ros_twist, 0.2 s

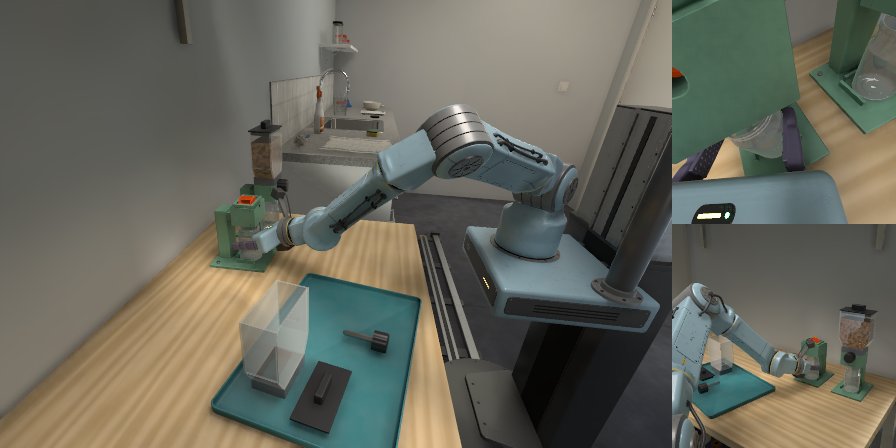R 748 114 900, 89 -33 -33, -36 -93 -1, 67. Camera 483 841 1291, 9 -90 -43, -99 -11 4

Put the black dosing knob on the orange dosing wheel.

twist: {linear: {x: -0.007, y: -0.012, z: 0.000}, angular: {x: 0.00, y: 0.00, z: 0.00}}
gripper: {position: 0.067}
